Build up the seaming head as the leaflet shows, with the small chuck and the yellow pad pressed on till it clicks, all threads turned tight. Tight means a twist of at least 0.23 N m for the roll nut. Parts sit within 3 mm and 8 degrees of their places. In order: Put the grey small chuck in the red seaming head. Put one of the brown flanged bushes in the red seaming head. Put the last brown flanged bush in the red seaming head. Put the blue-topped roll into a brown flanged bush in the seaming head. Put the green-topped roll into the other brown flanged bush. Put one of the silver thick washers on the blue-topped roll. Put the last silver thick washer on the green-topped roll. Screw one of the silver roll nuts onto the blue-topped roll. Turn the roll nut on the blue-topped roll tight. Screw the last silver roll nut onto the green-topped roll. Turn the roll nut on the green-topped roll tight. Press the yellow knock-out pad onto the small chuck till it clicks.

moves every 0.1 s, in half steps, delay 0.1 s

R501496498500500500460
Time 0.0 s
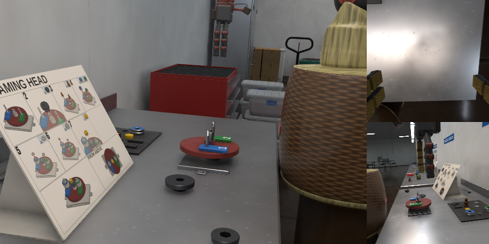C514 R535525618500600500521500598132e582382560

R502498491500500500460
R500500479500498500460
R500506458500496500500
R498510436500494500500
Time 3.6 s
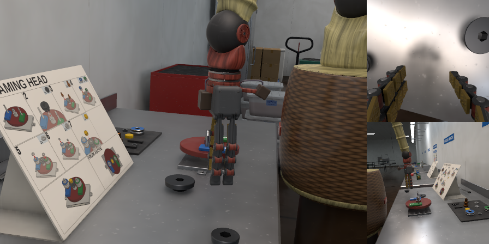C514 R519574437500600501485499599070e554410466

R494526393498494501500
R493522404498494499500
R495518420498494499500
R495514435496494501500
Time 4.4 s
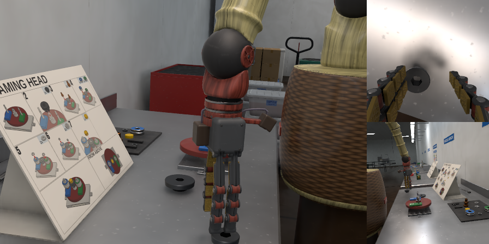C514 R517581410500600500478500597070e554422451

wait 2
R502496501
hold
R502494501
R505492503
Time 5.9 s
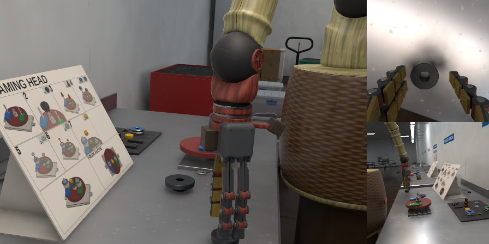C514 R521584407500600500478500597070e556425448

R502524501
R501514504
R502504501
R502498501
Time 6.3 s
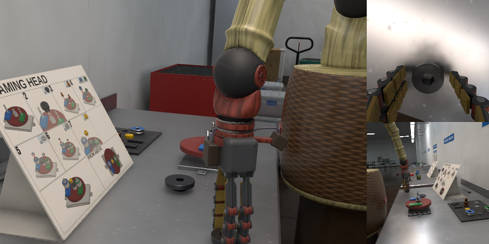C514 R521588406500600500478500597068e555428447

hold
hold
hold
hold
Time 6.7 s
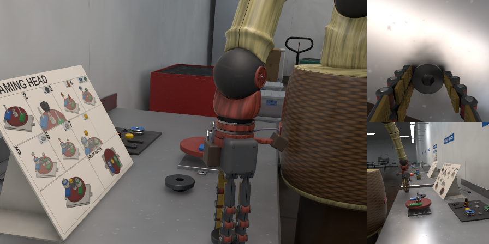C514 R521589406500600500478500597050e555428447

hold
R502484501
R503470503
R501450516500498500500
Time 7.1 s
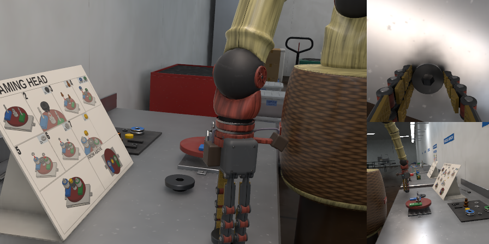C514 R521587406500600500478500597049e556426448

R501436537500496500500
R499432569500496500500
R500436592500496500500
R498446609502494499500
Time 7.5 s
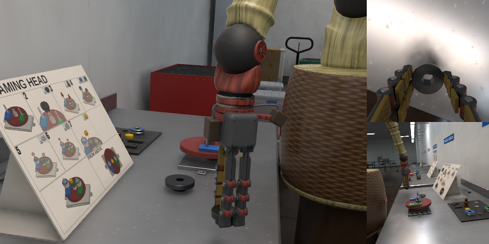C514 R521576415500600500475500597048e558414457

R498452613502494499500
R496458616502494499500
R499462617502494499500
R500466621502494499500
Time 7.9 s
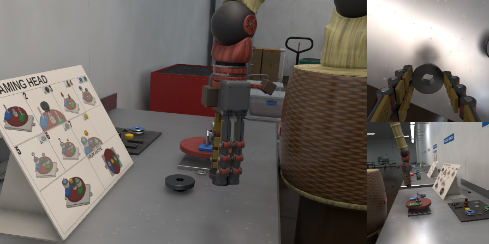C514 R521567438500600499471501596048e558403472

R498468621502494501500
R498470621504494501500
R498472621504494501500
R498476621502494499500
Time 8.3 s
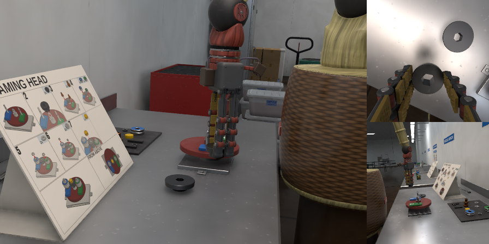C514 R520561462500600499468501595048e559396487

R496478622502494499500
R497478624502494499500
R497480624504494501500
R499484623504494501500
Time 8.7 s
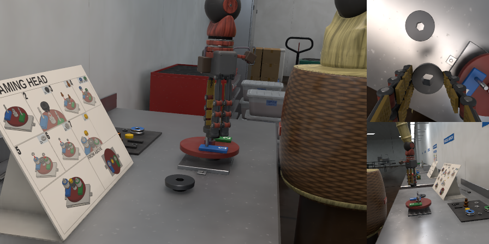C514 R520557486500600499464501593048e560391502

R498486621
R498490615502496499500
R497492605502494499500
R499498588502494499500
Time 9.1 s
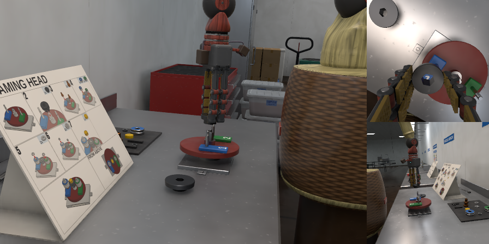C514 R520556509500600499460501592048e560390515

R499502569504494501500
R501506546504494501500
R499506525
R501504510
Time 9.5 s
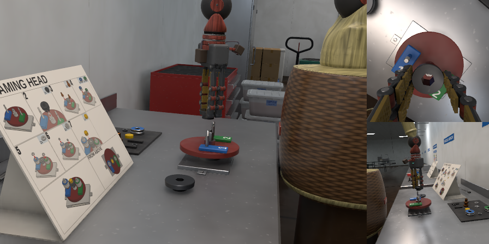C514 R519557522500600500457500590048e559391520

hold
R501496504
hold
hold
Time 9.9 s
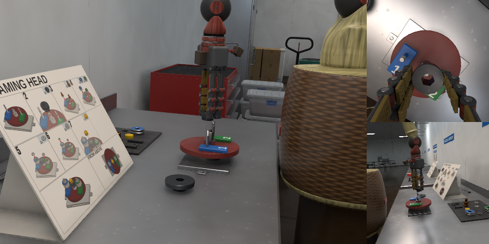C514 R519557522500600501456499590048e559391520

R502496501
R504498501
R509504502498498501500
R515512500
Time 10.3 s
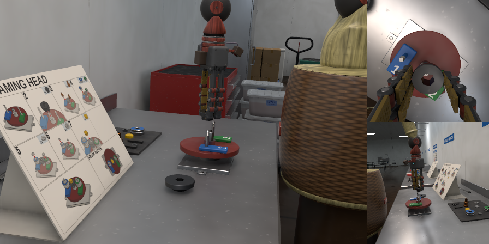C514 R520558522500600500456500590048e558391521

R517522501500496500500
R515528500
R511528501500498500500
R504522501
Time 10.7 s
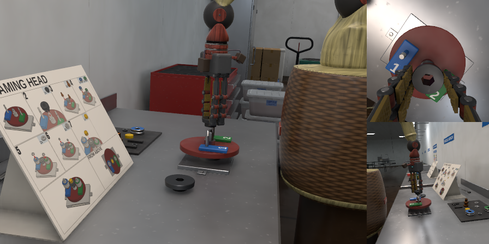C514 R522564522500600500454500589048e554395521

R503520503
R505520503
R504524501
R502530501
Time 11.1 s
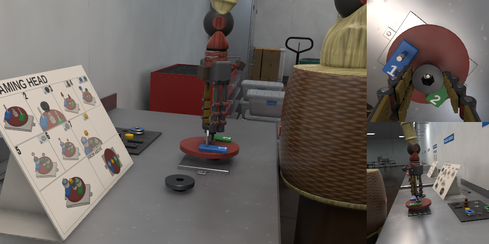C514 R522567522500600500454500589048e552398521

R502536501
R502540501
hold
hold
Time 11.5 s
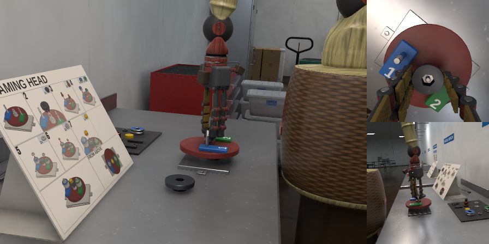C514 R522572522501600500454500589048e548402521

hold
hold
R502500501499502502516
hold
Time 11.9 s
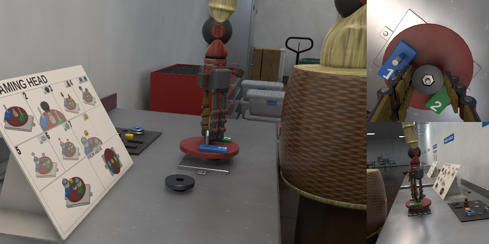C514 R522572522501600500454500589048e548402521

Re485504498
hold
R502500501501500502500
hold
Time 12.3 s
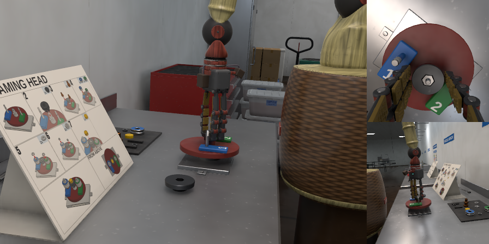C514 R522573522500600500454500589063e547402521

hold
hold
R502490501
R502482501
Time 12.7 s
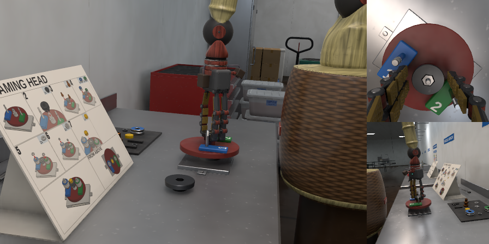C514 R522572522500600500454500589064e547402521

R502466501
R502450501
R497444503
R489450505500498500500
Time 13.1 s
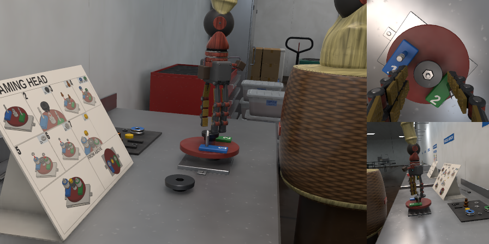C514 R522564522500600500454499589064e554395521

R467466510500496500472
R439482514500494500500
R414496519500492500500
R400506521499492498500
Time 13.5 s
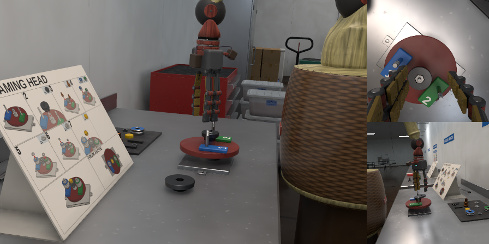C514 R511560524500600500451500587061e552395522

R392512523500492500500
R392516523501492502500
R395520525501492502500
R395522525501492502500
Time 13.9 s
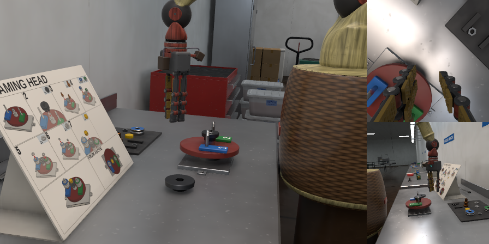C514 R489564529501600500446500584036e540403525

R394524523501492502500
R394524523501492504500
R394526523499492504500
R395526525499492502500
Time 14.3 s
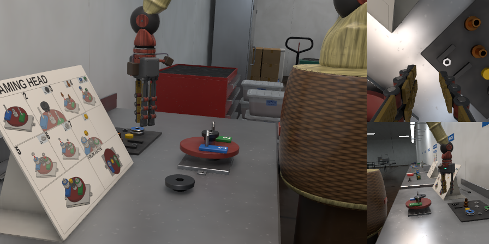C514 R467570534501600500441500581036e528415527

R400526523501492502500
R408522521501492502500
R425518516501490504500
R439514514501490504500
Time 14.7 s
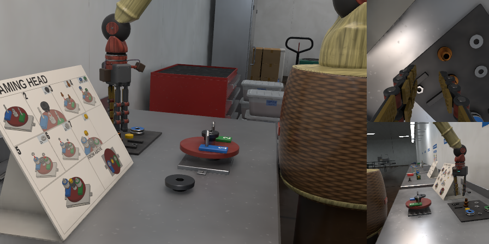C514 R448575538501600500436501577036e519428530

R457508510501492502500
R473504508501496502500
R485500504
R497498503499498502500
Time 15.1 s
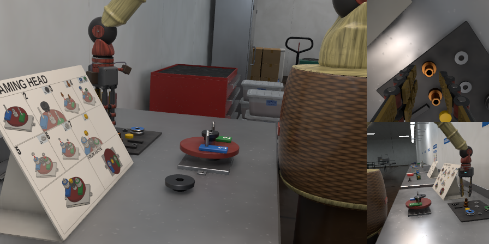C514 R441577540501600500433500575036e516433530

hold
hold
hold
R502508501
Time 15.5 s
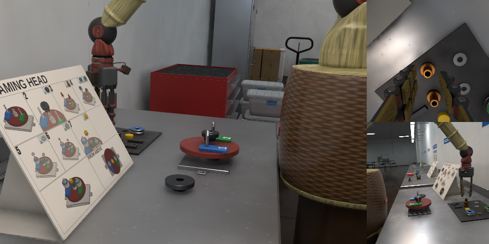C514 R440577540500600500433500574036e516434531

R504520501
R505532503
R503532503500500500472
R503526503
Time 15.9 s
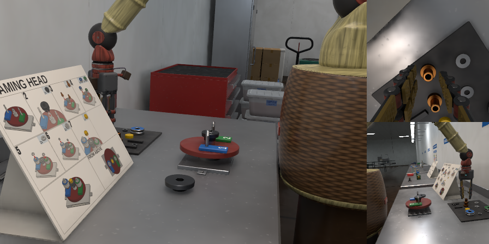C514 R441583540500600500433500574036e514438531

R505516503
R502504501501500502500
hold
hold
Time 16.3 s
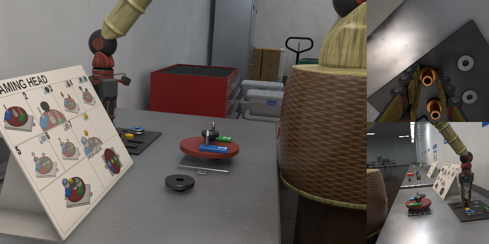C514 R441585540500600500433500574017e514440531

hold
hold
hold
R504486501
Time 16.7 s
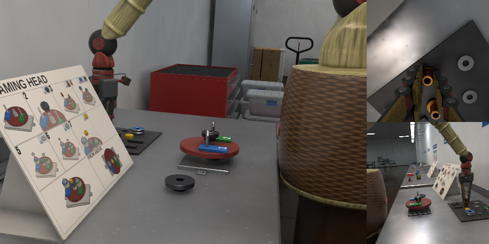C514 R441585540500600500433500574016e514440531

R506474500500498500500
R519458494500494500500
R538450489500494500500
R563444480500494500500
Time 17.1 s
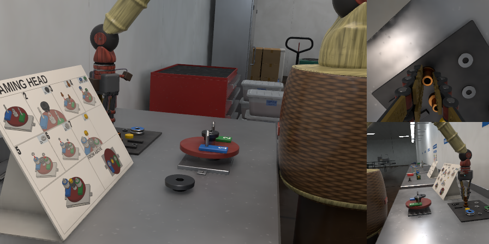C514 R444579539500600500431500572015e517432530

R583444471500494500500
R596448464499492498500
R599454463499492498500
R600460465499494496500
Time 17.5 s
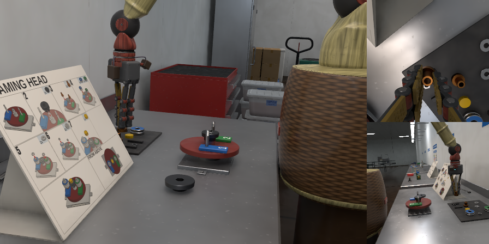C514 R462569532499600501427499569015e527417526

R600462465499494498500
R602464464499494498500
R604466463499494498500
R606468463499494496500
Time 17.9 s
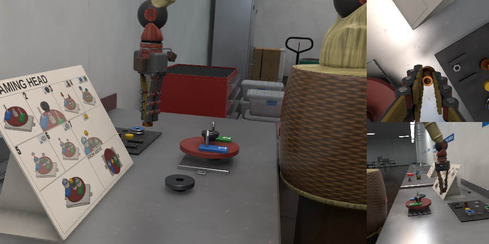C514 R481562524499600501425499566015e539404521

R606470463499492498500
R604472463499492498500
R604476463499492498500
R594480466499494498500
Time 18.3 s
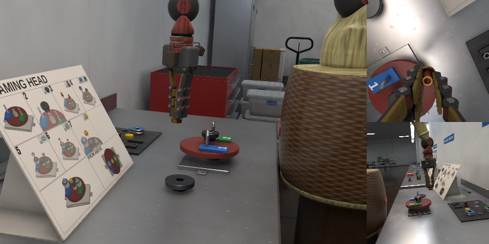C514 R502557516499600501421499562015e551395517

R585488469499494498500
R570494475499494498500
R555498482498494499500
R536504489498494499500
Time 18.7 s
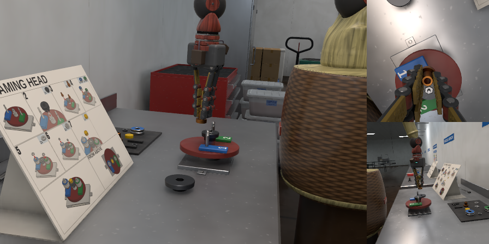C514 R516556510499600501419499558015e559391513

R521506494
hold
hold
hold
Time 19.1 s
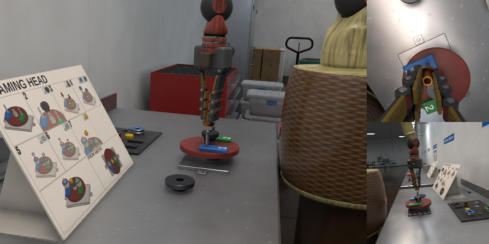C514 R519557509500600500418500557015e559391513

hold
R505506503
R503514503
R502522501
R501522502
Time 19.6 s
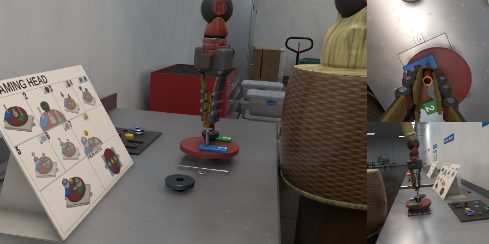C514 R519559509500600500418500557015e557392513

R502534501
R502540501
R504544501
R502536501
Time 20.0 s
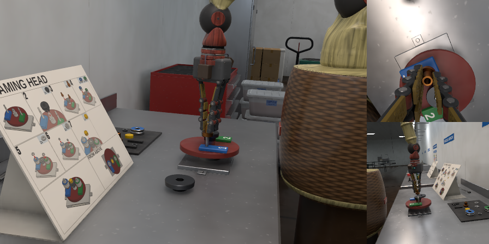C514 R519567509500600500418500557015e550399512

R503524503
R502512501
R502504501
hold
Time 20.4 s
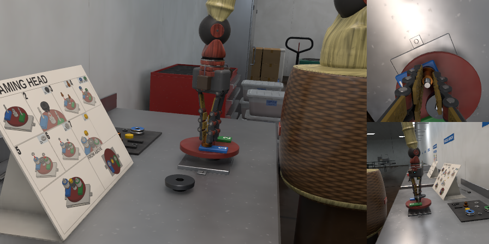C514 R519572509500600500418500557015e547402512

hold
R502500501500500500515
hold
hold
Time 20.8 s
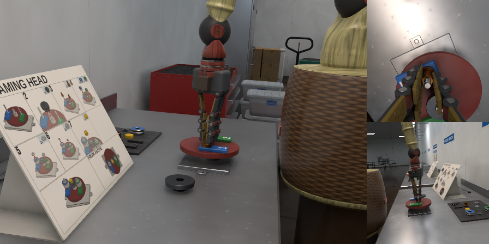C514 R519572509500600500418500557015e547402512

hold
hold
hold
hold
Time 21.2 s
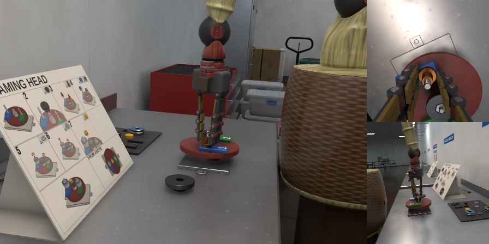C514 R519573509500600500418500557031e547403512

hold
R502490501
R502480501
R502466501
R502450501
